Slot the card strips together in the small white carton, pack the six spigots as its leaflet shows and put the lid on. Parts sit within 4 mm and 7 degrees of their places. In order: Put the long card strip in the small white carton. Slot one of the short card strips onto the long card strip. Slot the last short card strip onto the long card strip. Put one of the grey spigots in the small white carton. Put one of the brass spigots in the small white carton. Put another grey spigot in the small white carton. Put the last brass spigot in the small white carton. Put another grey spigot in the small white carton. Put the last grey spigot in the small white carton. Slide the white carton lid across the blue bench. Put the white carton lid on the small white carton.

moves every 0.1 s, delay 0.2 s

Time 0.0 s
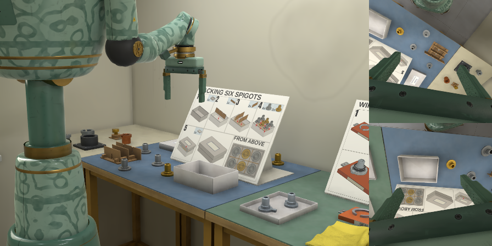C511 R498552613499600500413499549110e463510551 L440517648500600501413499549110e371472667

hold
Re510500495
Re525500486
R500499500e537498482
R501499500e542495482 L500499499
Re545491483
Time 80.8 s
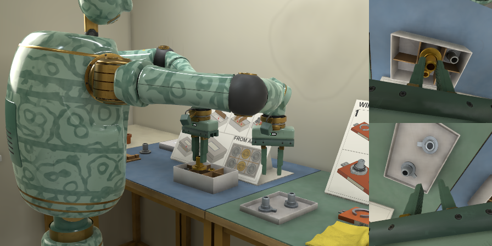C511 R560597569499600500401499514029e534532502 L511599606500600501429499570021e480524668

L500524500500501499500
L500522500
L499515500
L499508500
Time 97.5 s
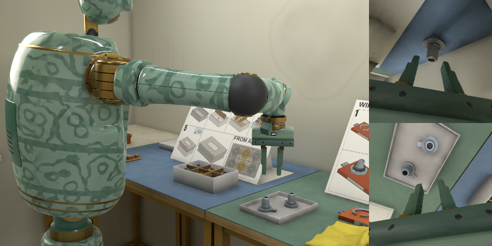C511 R559597569499600500401499514029e534532502 L542609714557579480534499594043e443546707

L500500500500500500500
hold
hold
L499499500500500500469
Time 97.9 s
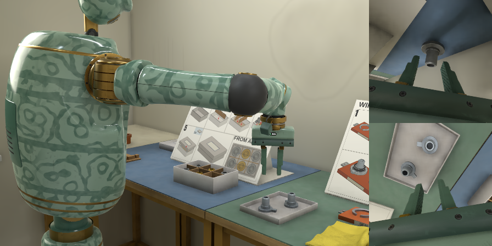C511 R559597569499600500401499514029e534532502 L542611714557579481534499594043e443547706

hold
hold
hold
hold
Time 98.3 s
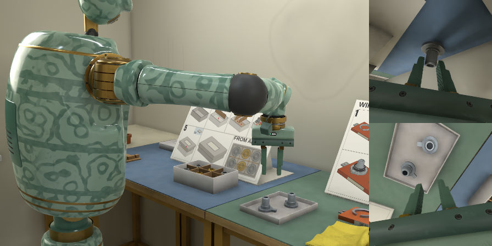C511 R559597569499600500401499514029e534532502 L542612714557579480534499594021e443547706

hold
L499488500
L497476501
L487471510
L474473519
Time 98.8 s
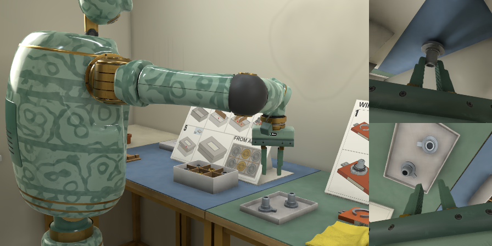C511 R560597569499600500401499514029e534532502 L542608714557579480534499594021e443547707

L461481522
L452490517500501500500
L448495501500503500500e449490515
L447495484499504500500
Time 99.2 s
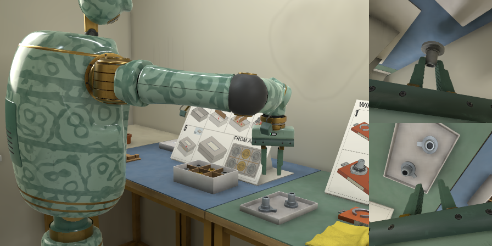C511 R559597569499600500401499514029e534532502 L530599721558579481534499594021e431541713

L448494475499504501500
L448495472499504501500
L448495472499505501500
L449495471499505501500
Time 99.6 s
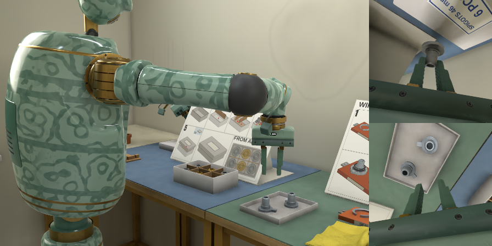C511 R559597569499600500401499514029e534532502 L508596714557579478538498593021e409537717

L453495466499505500500
L458496460500505500500
L470496453500505501500
L484496446499506501500
